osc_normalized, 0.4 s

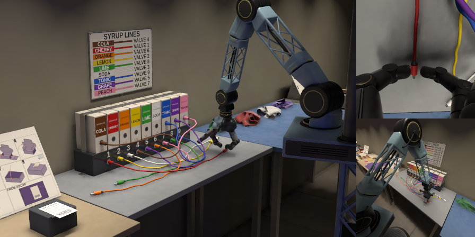R 544 -309 29, 8 -14 -99, 97 -20 10, 16, tips 0 -21 158, 30 125 157, 0 18 160, -30 125 157. Base. Camera -78 2043 781, 34 -91 -24, -94 -35 0

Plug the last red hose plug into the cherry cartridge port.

[0.008, 0.060, -0.100, -0.001, -0.014, 0.032, 0.79, 0.000, 0.000, 0.000, 0.000, 0.000, 0.000, 0.000, 0.000, 0.000, 0.000, 0.000, 0.000, 0.000, 0.000, 0.000]
